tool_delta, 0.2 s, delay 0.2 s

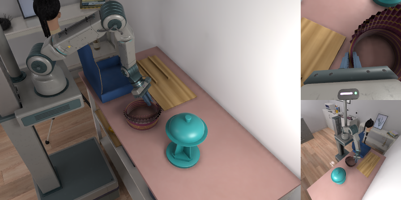R -6 1052 1041, 47 84 -26, -48 0 -88, 12. Base. Camera 1097, 0 70 71, 100 0 0

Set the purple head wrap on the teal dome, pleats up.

R515499475503500493497
